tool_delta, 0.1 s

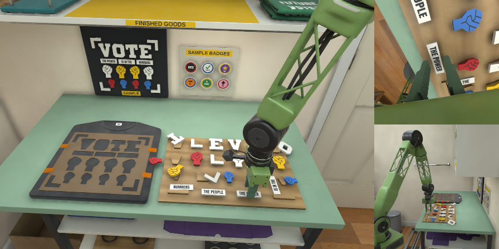R 200 616 480, 0 100 0, 5 0 100, 29. Base. Camera 648, 1 61 80, 100 -2 0

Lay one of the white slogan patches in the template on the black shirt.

R500499508 B500500500
